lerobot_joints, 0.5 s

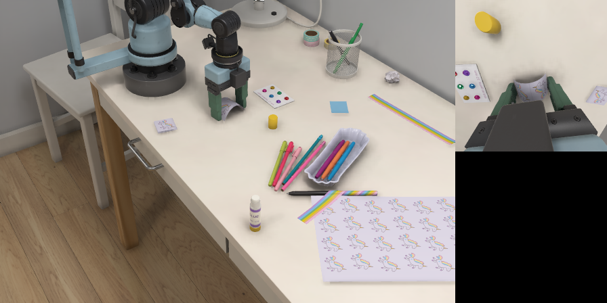R joints -19 9 157 0 90 11, 224 79 12, 1 0 -100, 14 -99 0, 66. Camera 1207 -529 802, -67 41 -62, 54 84 -2
{"j1.pos": -19.3, "j2.pos": 9.1, "j3.pos": 157.3, "j4.pos": 0.1, "j5.pos": 89.6, "j6.pos": 11.1, "grip.pos": 70}

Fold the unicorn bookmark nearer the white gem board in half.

{"j1.pos": -19.3, "j2.pos": 9.1, "j3.pos": 157.2, "j4.pos": 0.1, "j5.pos": 89.6, "j6.pos": 11.1, "grip.pos": 49}
